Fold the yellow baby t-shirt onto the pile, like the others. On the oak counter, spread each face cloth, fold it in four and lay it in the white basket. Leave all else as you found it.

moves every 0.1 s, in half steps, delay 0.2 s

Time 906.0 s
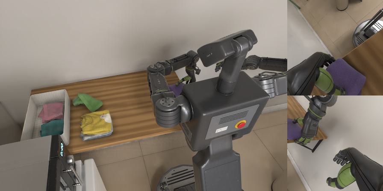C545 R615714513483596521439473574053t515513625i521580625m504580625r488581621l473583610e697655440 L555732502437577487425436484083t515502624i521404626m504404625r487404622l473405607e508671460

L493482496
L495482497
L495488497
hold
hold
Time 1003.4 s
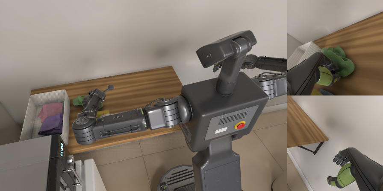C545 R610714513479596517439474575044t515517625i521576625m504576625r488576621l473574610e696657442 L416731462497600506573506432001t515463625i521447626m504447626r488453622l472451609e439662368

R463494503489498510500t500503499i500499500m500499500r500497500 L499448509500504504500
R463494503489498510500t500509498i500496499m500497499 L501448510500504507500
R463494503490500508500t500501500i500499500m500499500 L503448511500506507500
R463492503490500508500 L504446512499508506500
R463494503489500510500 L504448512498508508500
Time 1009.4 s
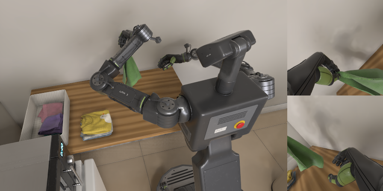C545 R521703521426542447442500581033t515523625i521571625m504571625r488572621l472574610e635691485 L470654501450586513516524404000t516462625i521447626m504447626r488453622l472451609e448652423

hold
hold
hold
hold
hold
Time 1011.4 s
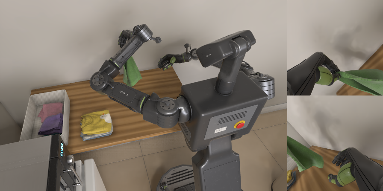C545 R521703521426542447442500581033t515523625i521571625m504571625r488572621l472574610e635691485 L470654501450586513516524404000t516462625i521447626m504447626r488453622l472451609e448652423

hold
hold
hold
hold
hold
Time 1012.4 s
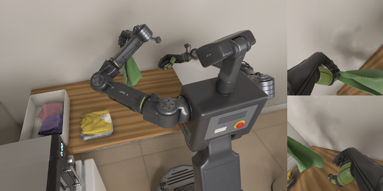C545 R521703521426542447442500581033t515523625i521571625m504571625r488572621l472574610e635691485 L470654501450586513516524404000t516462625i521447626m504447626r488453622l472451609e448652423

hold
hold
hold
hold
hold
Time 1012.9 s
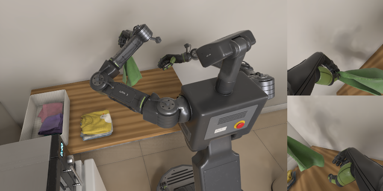C545 R521703521426542447442500581033t515523625i521571625m504571625r488572621l472574610e635691485 L470654501450586513516524404000t516462625i521447626m504447626r488453622l472451609e448652423

hold
hold
hold
hold
hold
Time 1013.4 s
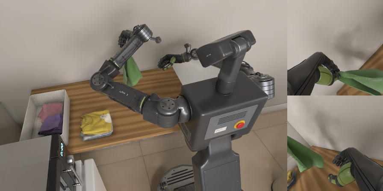C545 R521703521426542447442500581033t515523625i521571625m504571625r488572621l472574610e635691485 L470654501450586513516524404000t516462625i521447626m504447626r488453622l472451609e448652423

hold
hold
hold
hold
hold
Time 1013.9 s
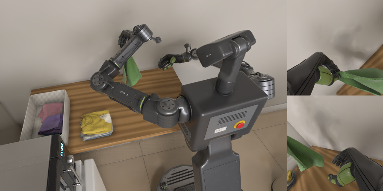C545 R521703521426542447442500581033t515523625i521571625m504571625r488572621l472574610e635691485 L470654501450586513516524404000t516462625i521447626m504447626r488453622l472451609e448652423

hold
hold
hold
hold
hold
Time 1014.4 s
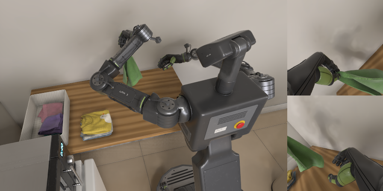C545 R521703521426542447442500581033t515523625i521571625m504571625r488572621l472574610e635691485 L470654501450586513516524404000t516462625i521447626m504447626r488453622l472451609e448652423

hold
hold
hold
hold
hold
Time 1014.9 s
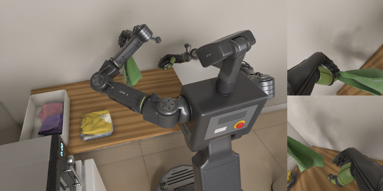C545 R521703521426542447442500581033t515523625i521571625m504571625r488572621l472574610e635691485 L470654501450586513516524404000t516462625i521447626m504447626r488453622l472451609e448652423

hold
hold
hold
hold
hold
hold
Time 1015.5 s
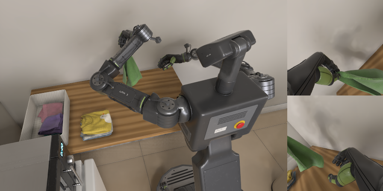C545 R521703521426542447442500581033t515523625i521571625m504571625r488572621l472574610e635691485 L470654501450586513516524404000t516462625i521447626m504447626r488453622l472451609e448652423

hold
hold
hold
hold
hold
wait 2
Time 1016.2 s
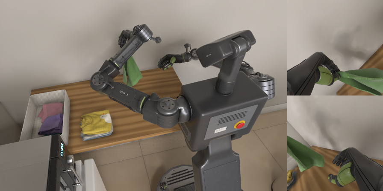C545 R521703521426542447442500581033t515523625i521571625m504571625r488572621l472574610e635691485 L470654501450586513516524404000t516462625i521447626m504447626r488453622l472451609e448652423

hold
hold
R491494485499502502500
R480490471499506502500
R475486468499506502500
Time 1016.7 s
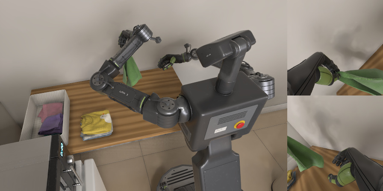C545 R521703521426542447442500581033t515523625i521571625m504571625r488572621l472574610e635691485 L470654501450586513516524404000t516462625i521447626m504447626r488453622l472451609e448652423

R477488469501506503500
R475490468501506503500e493486507
R474490470499506502500e492482509
R475490473499506502500e488486509
R473492472499506502500e485494505
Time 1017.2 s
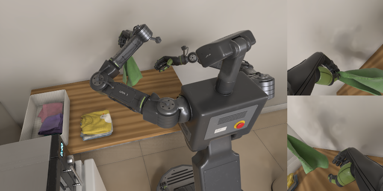C545 R514701514423540451446500584033t515523625i521571625m504571625r488572621l472574610e635689486 L470654501450586513516524404000t516462625i521447626m504447626r488453622l472451609e448652423

R473492472499506502500e480502502
R472492473499506502500e477506500
R472494473499506502500
R470494472499506502500
R469496474499506502500
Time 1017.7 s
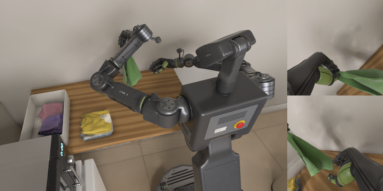C545 R506699507420539455451500587033t515523625i521571625m504571625r488572621l472574610e631688488 L470654501450586513516524404000t516462625i521447626m504447626r488453622l472451609e448651423

R470494477500506500500
R470494477500506500500
R471496478499506502500
R483496485
hold
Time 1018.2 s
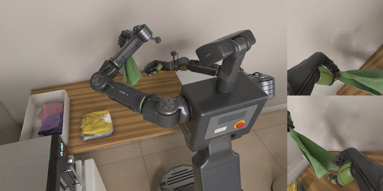C545 R497698501417538459456500590033t515523625i521571625m504571625r488572621l472574610e622695485 L470654501450586513516524404000t516462625i521447626m504447626r488453622l472451609e448651423

R504498500
hold
hold
hold
R502498497
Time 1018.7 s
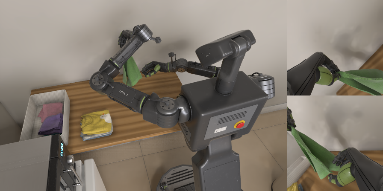C545 R494698499416537460457501590033t515523625i521571625m504571625r488572621l472574610e620697483 L470654501450586513516524404000t516462625i521447626m504447626r488453622l472451609e448651423

hold
hold
R504498498
hold
hold
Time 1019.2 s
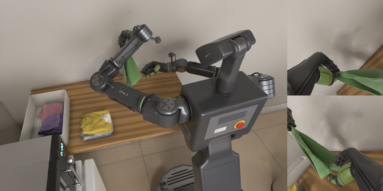C545 R494698499416537460457501590033t515523625i521571625m504571625r488572621l472574610e619697483 L470654501450586513516524404000t516462625i521447626m504447626r488453622l472451609e448651423

hold
hold
hold
hold
hold
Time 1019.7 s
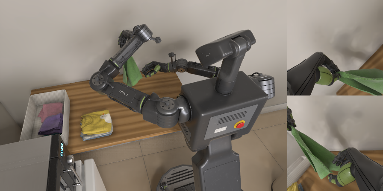C545 R494698499416537460457501590033t515523625i521571625m504571625r488572621l472574610e620697483 L470654501450586513516524404000t516462625i521447626m504447626r488453622l472451609e448651423

hold
hold
hold
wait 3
R491500495
R482502491
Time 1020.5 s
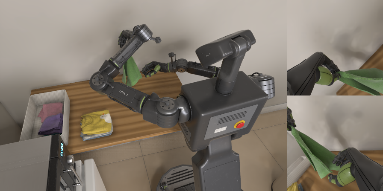C545 R494698499416537460457501590033t515523625i521571625m504571625r488572621l472574610e620697483 L470654501450586513516524404000t516462625i521447626m504447626r488453622l472451609e448651423

R478504489
R480504490
R480504490
R480504490
R480502490
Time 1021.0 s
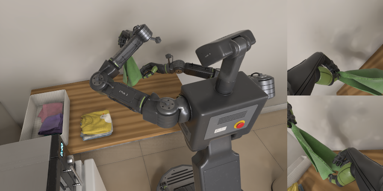C545 R490700498416537460457501590033t515523625i521571625m504571625r488572621l472574610e615699482 L470654501450586513516524404000t516462625i521447626m504447626r488453622l472451609e448651423

R482502491e478496501
R490500494
hold
R503496499
hold
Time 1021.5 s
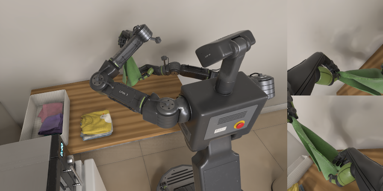C545 R484701496416537460457501590033t515523625i521571625m504571625r488572621l472574610e610699481 L470654501450586513516524404000t516462625i521447626m504447626r488453622l472451609e448652423

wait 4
Rt500505500i500496500m500495500r500496500l500496500 L504498498
hold
Rt500505500i500495500m500495500r500496500l500496500
Rt500505500i500495500m500495500r500496500l500495500
Rt499505500i500495500m500495500r500496500l500495500
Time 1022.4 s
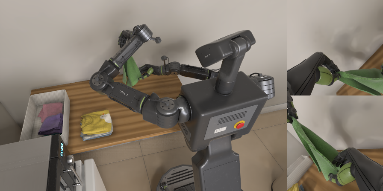C545 R484701496416537460457501590026t515526625i521568625m504567625r488569621l472571610e610699481 L470654501450586513516524404000t516462625i521447626m504447626r488453622l472451609e448652423

Rt499505500i500495500m500495500r500496500l500494500
Rt500505500i500495500m500495500r500496500l500494500
Rt500505500i500495500m500495500r500496500l500494500
Rt500505500i500495500m500494500r500496500l500494499
Rt500505500i500495500m500494500r500496500l500494499
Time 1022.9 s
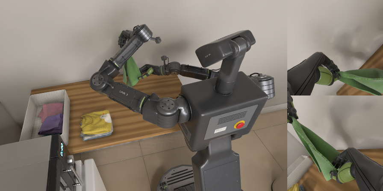C545 R484701496416537460457501590012t515533625i521560625m504560626r488563621l472563610e610699481 L470654501450586513516524404000t516462625i521447626m504447626r488453622l472451609e448652423

Rt500505500i500495500m500494500r500496500l500494500
Rt500506500i500494500m500494500r500496500
Rt500508499i500494499m500493499r500496500l501495500
Rt500506499i500492498r500496500l501495500
Rt501513495i500492497m501495497r500492500
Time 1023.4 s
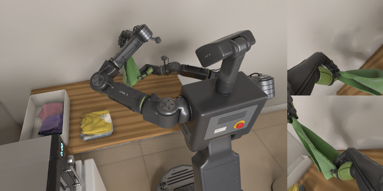C545 R484701496416537460457501590001t515538626i521554626m503552627r488556621l472554609e610699481 L470654501450586513516524404000t516462625i521447626m504447626r488453622l472451609e448652423

Rt501522492i499488495m501493496
Rt502527489i498486494m501492495
Rm501492496
hold
Rt502525490
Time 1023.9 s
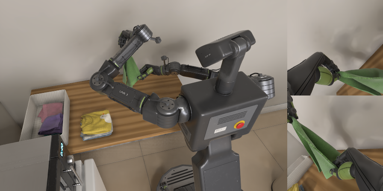C545 R484701496416537460457501590000t516539625i522553626m503549626r488547621l473549609e610699481 L470654501450586513516524404000t516462625i521447626m504447626r488453622l472451609e448652423

hold
hold
hold
hold
hold
